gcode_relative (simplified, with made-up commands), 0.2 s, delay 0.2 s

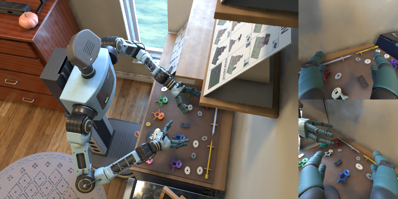R 499 -92 944, 60 72 -35, 77 -64 0, 112, tips 19 -66 131, 19 66 131, -19 66 131, -19 -66 131. L 540 103 942, 85 -40 -35, -43 -90 1, 112, tips 19 66 131, 19 -66 131, -19 -66 131, -19 66 131. Base. Camera 589 -631 2257, -19 47 -87, 97 24 -8

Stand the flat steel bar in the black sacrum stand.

T1 G91 G1 X-10.9 Y0.2 Z-5.5 A-5.8 B2.2 C2.6 S81.3
T1 M100 (thumb) 0.0 6.0 0.7
T1 M100 (index) 0.0 -8.0 1.3
T1 M100 (middle) 0.0 -8.0 1.3
T1 M100 (ring) 0.0 7.6 1.3
